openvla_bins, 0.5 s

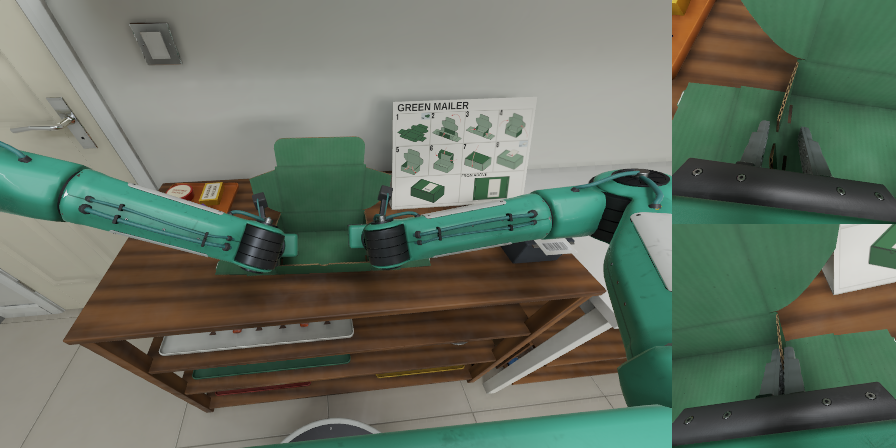R 78 15 661, -5 -9 99, 100 -4 5, 3. L -144 51 646, -7 6 100, 100 1 7, 36. Base. Head -5 45. Camera 528, 0 -71 -71

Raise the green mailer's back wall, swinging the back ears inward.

128 128 128 128 128 128 13 127 119 144 128 128 128 82 128 128 128 128 128
